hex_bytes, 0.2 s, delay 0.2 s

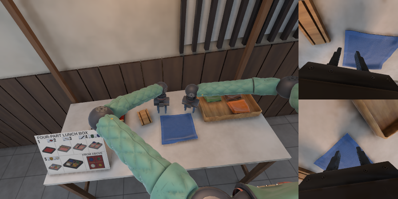R 202 981 751, 0 100 0, 90 0 -44, 50. L -3 976 749, -2 98 -22, 100 0 -9, 42. Base. Camera 1878, -8 74 67, 99 10 0

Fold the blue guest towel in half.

7C181E7DB7FC8019208C87AD8347EE80B8409A497D800800800
